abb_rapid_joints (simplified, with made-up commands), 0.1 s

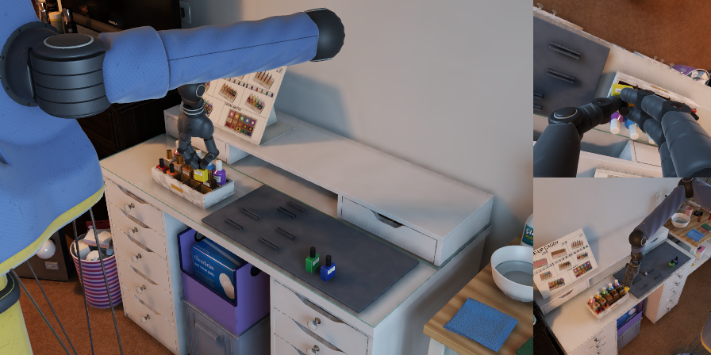R joints 88 26 -109 113 -67 -17 76, 661 -20 178, 13 7 -99, -15 99 5, 2, tips 0 -13 176, 15 7 176, -15 16 178. Torso joints 831. Base. Camera -639 -1132 1136, 71 48 -51, 55 -83 -1
MoveAbsJ [87.9,25.7,-109.2,112.7,-67.4,-16.9,76.3], v10, fine, tool0;
g_MoveTo 1.7;
Set_thumb [0.0,-13.0,176.5];
Set_index [15.2,6.6,176.1];
Set_middle [-15.2,15.7,178.5];
Set_torso [831.4];
Set_base [0.0,0.0,0.0];

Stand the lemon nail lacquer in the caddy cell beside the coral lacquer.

MoveAbsJ [86.6,20.3,-107.7,108.4,-68.9,-17.1,83.5], v400, fine, tool0;
g_MoveTo 0.0;
Set_thumb [0.0,-7.6,174.4];
Set_index [15.2,6.3,175.9];
Set_middle [-15.2,8.0,175.5];
